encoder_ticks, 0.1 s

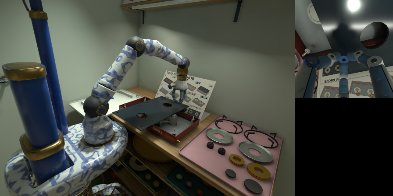R joints 3 34 -15 79 8 67 -64, 576 -124 136, 1 -2 -100, 71 70 -1, 15, tips 0 -15 146, 14 8 146, -14 7 146. Torso joints 477. Base. Camera -229 -592 527, 67 63 -38, 70 -72 4
2084,2436,1873,2950,2144,2812,1324,15,0,-15,146,14,8,146,-14,7,146,477,0,0,2048

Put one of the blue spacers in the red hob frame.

2126,2465,1852,2905,2163,2833,1367,0,0,-11,144,8,4,143,-8,4,143,477,0,0,2048
